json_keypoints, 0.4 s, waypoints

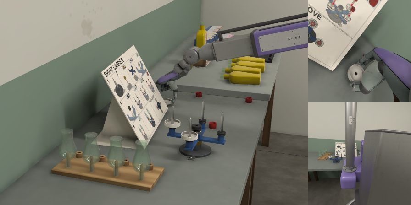R 750 -23 23, 0 0 -100, 100 0 0, 46, tips 15 13 122, 24 74 123, 6 75 123, -8 28 68, -16 30 59. Base. Camera 207 1932 720, 27 -90 -33, -96 -30 2
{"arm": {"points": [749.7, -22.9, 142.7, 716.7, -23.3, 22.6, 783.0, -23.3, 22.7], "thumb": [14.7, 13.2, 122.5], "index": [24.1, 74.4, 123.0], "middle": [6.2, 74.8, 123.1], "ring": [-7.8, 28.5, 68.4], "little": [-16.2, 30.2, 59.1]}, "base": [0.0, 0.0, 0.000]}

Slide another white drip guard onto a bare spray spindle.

{"arm": {"points": [742.1, -9.8, 207.4, 716.3, -9.7, 87.4, 768.0, -10.8, 87.4], "thumb": [16.0, 31.4, 119.3], "index": [22.9, 63.4, 121.3], "middle": [6.4, 65.6, 120.9], "ring": [-7.7, 28.8, 63.3], "little": [-16.2, 31.1, 57.5]}}
